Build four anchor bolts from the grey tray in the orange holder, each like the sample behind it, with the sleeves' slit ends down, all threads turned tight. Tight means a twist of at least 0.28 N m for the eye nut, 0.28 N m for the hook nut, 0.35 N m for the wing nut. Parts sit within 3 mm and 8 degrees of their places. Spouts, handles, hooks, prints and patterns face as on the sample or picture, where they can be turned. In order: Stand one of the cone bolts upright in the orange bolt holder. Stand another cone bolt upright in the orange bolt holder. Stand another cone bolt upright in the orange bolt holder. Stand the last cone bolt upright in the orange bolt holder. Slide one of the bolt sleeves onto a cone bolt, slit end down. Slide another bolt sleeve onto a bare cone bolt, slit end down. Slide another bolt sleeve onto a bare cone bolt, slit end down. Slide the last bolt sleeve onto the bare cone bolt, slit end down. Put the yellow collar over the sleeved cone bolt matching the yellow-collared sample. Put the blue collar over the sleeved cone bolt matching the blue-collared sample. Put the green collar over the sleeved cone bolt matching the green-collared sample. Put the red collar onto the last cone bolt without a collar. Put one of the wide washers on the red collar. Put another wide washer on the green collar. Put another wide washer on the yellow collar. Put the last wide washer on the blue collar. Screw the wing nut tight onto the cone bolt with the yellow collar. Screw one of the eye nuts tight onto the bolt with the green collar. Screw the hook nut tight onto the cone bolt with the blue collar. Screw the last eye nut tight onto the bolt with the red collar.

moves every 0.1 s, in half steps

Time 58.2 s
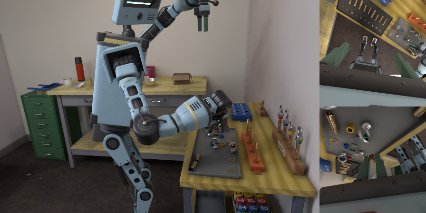C519 R550614501493585553416523451014e481587453 L556505596500600500510500401110e507483646

R563472492474458451500
R563472492473458452500
R562474493473460452500
R565472493474458451500
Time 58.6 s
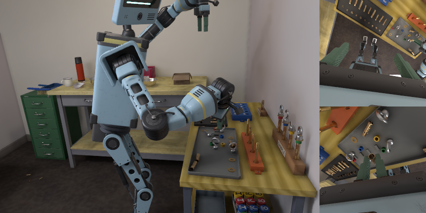C519 R563608499511593535447535423014e489582454 L556505596500600500510500401110e507483646

R565470493473458452500
R566468494473458452500
R565468496473458449500
R565468496473458449500
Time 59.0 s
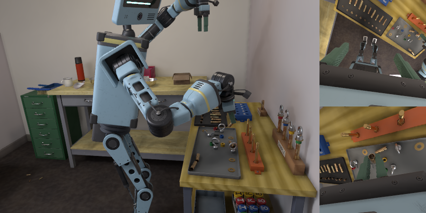C519 R577602498535590524487530406014e493579454 L556505596500600500510500401110e507483646

R565466496474458451500
R564466497474460453500
R559470499476462455500
R551476500478466459500
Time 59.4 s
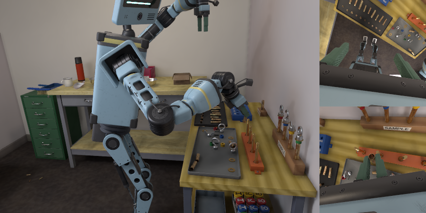C519 R591595498558578522523510403014e494578453 L556505596500600500510500401110e507483646

R533500499484478473500
R514524499492490488500
R504522501
hold
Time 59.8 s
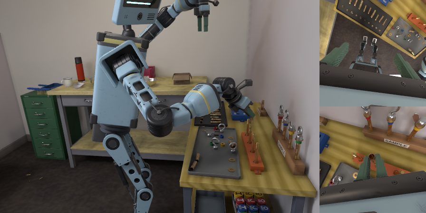C519 R596597498566572523534499406014e493579453 L556505596500600500510500401110e507483646

hold
hold
R498510499
R498518499
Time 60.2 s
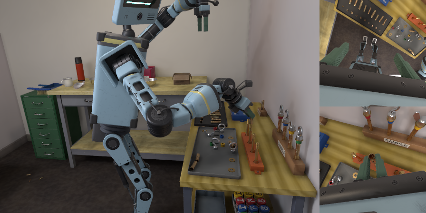C519 R595598498565572523534499406014e493579453 L556505596500600500510500401110e507483646

R500522500
R499518502
R499510502
hold
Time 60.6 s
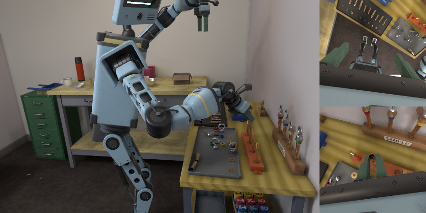C519 R595601498565572523534499406014e491581454 L556505596500600500510500401110e507483646

hold
hold
R500520500
R500542500
R500564500
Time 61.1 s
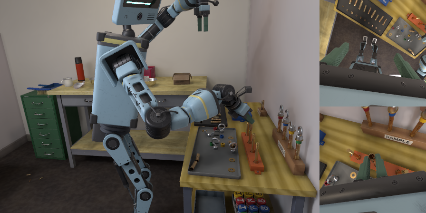C519 R595605498565572523534499406014e491582454 L556505596500600500510500401110e507483646

R501570498
R500562500
R500542500
R500522500
